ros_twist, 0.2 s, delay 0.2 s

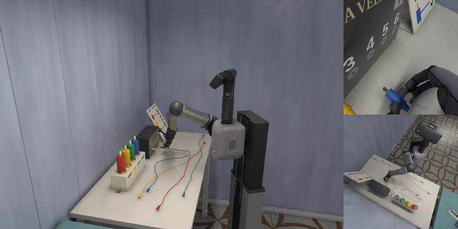R 362 -412 41, 50 10 -86, -41 -84 -34, 3, tips 16 27 90, 15 48 92, 5 37 53, -9 36 46. Base. Camera 625 1319 881, -18 -93 -31, -98 19 -1

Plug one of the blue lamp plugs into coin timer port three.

twist: {linear: {x: 0.084, y: -0.034, z: -0.002}, angular: {x: -0.06, y: -0.18, z: 0.34}}
gripper: {position: 0.000}
thumb: {thumb_x: -0.001, thumb_y: -0.002, thumb_z: 0.005}
index: {index_x: -0.002, index_y: 0.008, index_z: 0.003}
middle: {middle_x: 0.000, middle_y: 0.000, middle_z: 0.000}
ring: {ring_x: 0.000, ring_y: 0.000, ring_z: 0.000}
cmd_vel: {linear: {x: 0.000, y: 0.000}, angular: {z: 0.00}}
